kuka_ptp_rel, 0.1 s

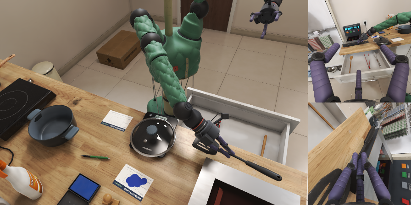R joints 3 58 30 26 43 30 9, 874 -76 225, 67 52 -53, 41 33 85, 11. L joints 42 -10 26 111 77 76 58, 463 285 460, 68 -73 -7, -68 -66 30, 102. Torso joints 247. Camera 1152 -398 946, -65 13 -75, 29 95 -9

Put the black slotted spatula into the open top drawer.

R: PTP_REL {A1 -0.59, A2 -2.29, A3 2.17, A4 1.42, A5 0.53, A6 -2.00, A7 0.21}
R: GRIP(0.0)
